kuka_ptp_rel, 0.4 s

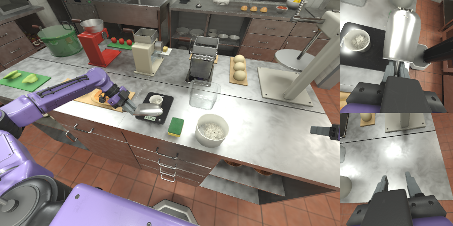R joints 163 14 -29 115 65 -25 -83, 524 -439 188, 61 6 -79, 9 -100 0, 50. L joints 86 76 85 95 -29 -86 -54, 486 315 90, -2 -62 -79, -100 -2 4, 17. Torso joints 804. Camera 123 22 613, 60 18 -78, 28 -96 0

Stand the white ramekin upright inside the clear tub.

R: PTP_REL {A1 -0.05, A2 -0.06, A3 0.05, A4 -0.02, A5 0.01, A6 0.01, A7 0.06}
L: PTP_REL {A1 2.38, A2 5.06, A3 -2.48, A4 -6.78, A5 -0.41, A6 -7.77, A7 -1.43}
L: GRIP(0.0)
